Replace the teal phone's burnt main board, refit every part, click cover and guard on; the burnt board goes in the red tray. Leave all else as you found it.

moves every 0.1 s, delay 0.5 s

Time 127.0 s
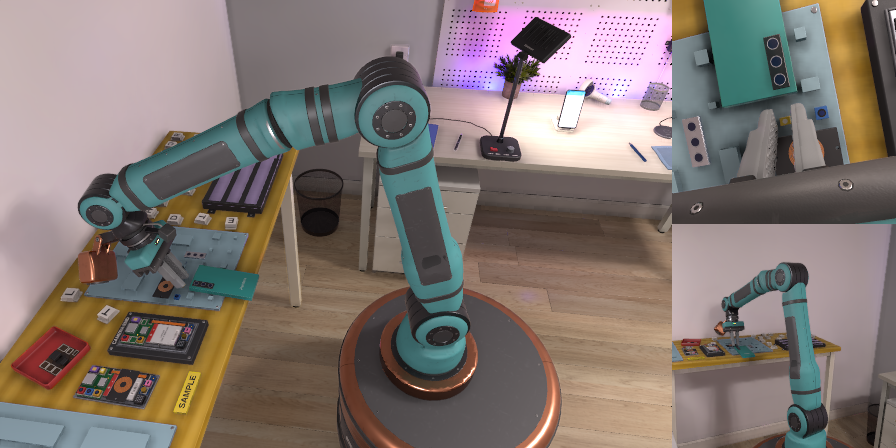C542 R419697421542591494487500401014

R501499500
hold
hold
hold
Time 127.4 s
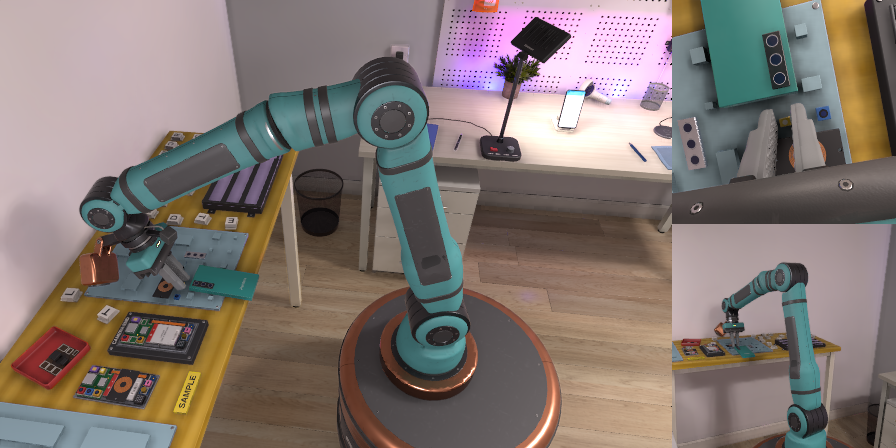C542 R419699421542591494487500401014

R501499501500500500494
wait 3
R501498500
R501497500
R501494500
R501491500
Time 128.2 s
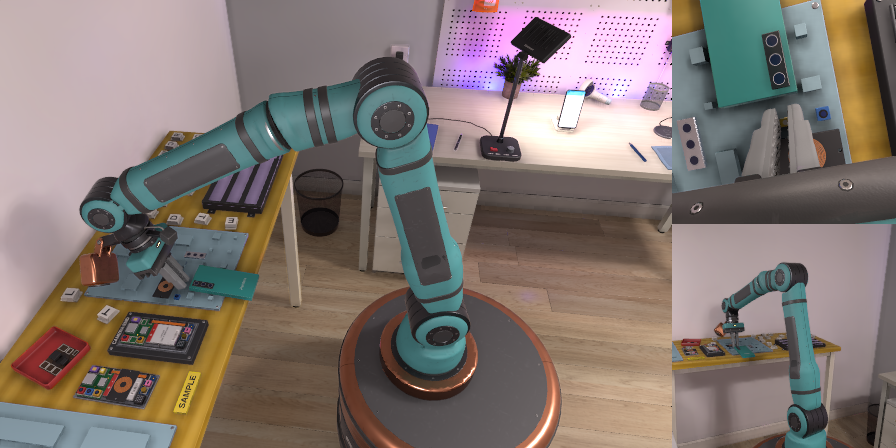C542 R419699421542591495487500401009

R501487500
R499483496
R496479490
R490479478
R484482466
R479488455
